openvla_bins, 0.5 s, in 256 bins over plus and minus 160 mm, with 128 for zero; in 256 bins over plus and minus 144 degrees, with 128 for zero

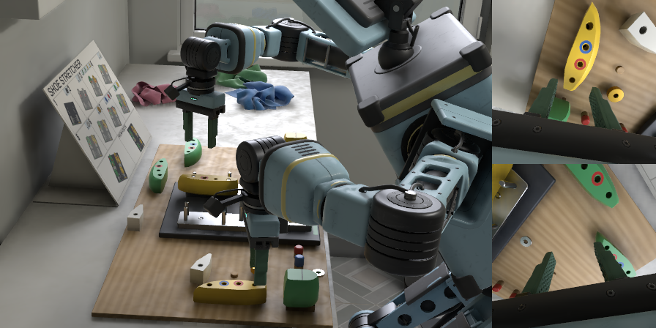R -109 -59 1808, -3 92 39, -82 -24 52, 58. L 21 183 1321, -4 92 39, -11 -40 91, 49. Base. Camera 757, 3 -92 -39

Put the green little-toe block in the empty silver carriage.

112 117 202 129 102 117 135 128 128 128 128 128 128 113 128 128 128
